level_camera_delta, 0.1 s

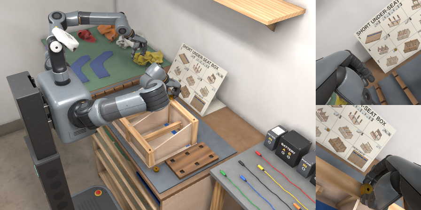R 76 988 1315, -1 100 0, 88 1 48, 18, tips 15 27 123, 25 62 124, 6 62 124, -14 43 57. L -95 922 1649, 1 100 0, -83 0 -55, 54, tips 17 13 122, 24 -58 126, 6 -57 124, -12 -33 68. Base. Camera 1196, 0 62 78, 100 -1 0

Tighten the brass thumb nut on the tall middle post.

R502501498499509500485t510531488i499485494m500484492r500500500 L501500499500500500499t500500500i500500500m500500500r500499500 B500500500
